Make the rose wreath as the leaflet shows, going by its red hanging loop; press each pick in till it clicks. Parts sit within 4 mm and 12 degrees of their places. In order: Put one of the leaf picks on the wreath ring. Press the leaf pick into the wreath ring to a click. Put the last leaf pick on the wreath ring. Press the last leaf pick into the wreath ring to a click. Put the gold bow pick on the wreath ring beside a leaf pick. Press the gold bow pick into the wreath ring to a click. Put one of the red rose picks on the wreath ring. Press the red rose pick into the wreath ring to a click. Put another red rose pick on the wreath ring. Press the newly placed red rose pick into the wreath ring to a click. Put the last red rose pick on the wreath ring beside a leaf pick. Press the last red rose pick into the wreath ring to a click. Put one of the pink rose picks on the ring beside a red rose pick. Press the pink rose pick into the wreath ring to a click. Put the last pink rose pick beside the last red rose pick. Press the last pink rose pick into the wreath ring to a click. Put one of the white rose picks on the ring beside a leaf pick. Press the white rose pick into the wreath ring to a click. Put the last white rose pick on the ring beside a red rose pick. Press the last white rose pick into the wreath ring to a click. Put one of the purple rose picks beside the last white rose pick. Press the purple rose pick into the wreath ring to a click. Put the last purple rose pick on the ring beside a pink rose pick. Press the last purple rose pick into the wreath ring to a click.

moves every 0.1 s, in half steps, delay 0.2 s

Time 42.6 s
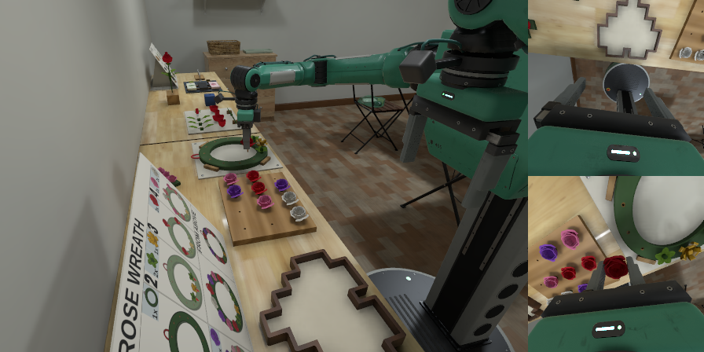C530 R481603477501600499502501600039e549555539 L560552338500600500477500597110e602517257

R411498555
R410498557
R411500556502498504500
R414500553
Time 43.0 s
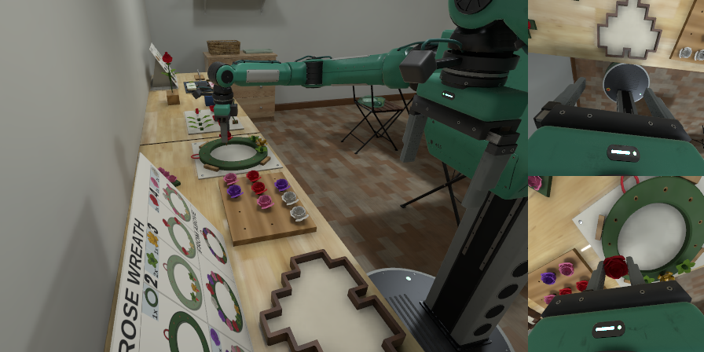C530 R461603490501600499501501600039e542555532 L560552338500600500477500597110e602517257

R430498543
R448498531503500501500
R473498517
hold
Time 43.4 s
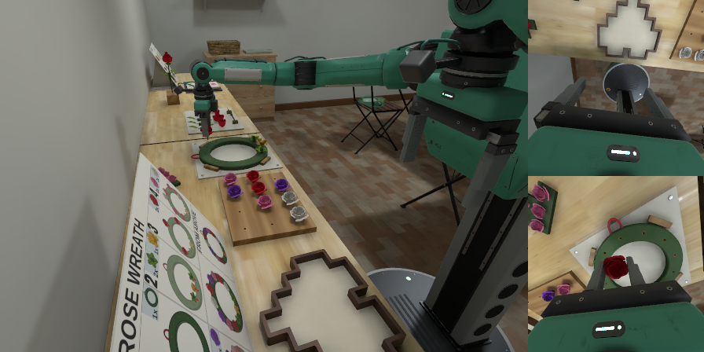C530 R444603500500600499500501600039e534553522 L560552338500600500477500597110e602517257

hold
hold
hold
hold
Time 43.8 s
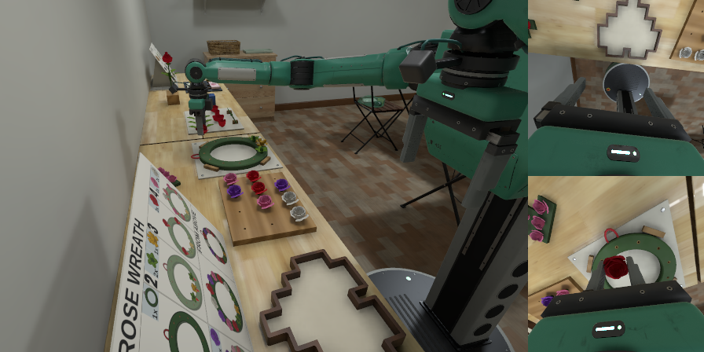C530 R441603502500600500500500600039e533553521 L560552338500600500477500597110e602517257

hold
R504498498
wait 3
R500530500
R499562503e496520486
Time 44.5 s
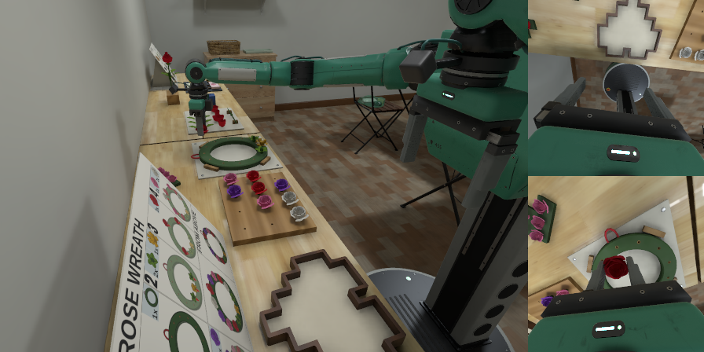C530 R441604501500600500500500600039e533553521 L560552338500600500477500597110e602517257

R499566503
R501548502
R504534500
R504524500
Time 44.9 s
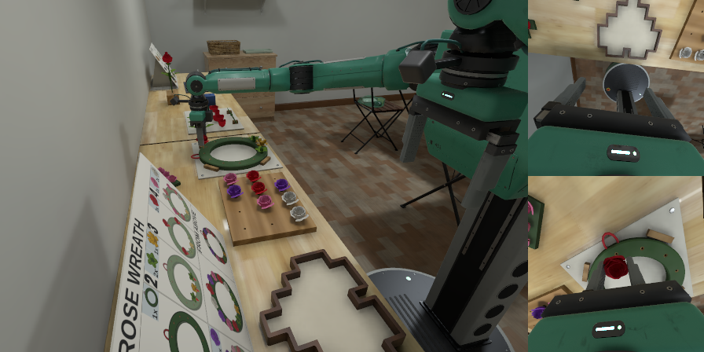C530 R441616502500600500500500600039e533557519 L560552338500600500477500597110e602517257

R502520499
R502518499
R502510499
hold
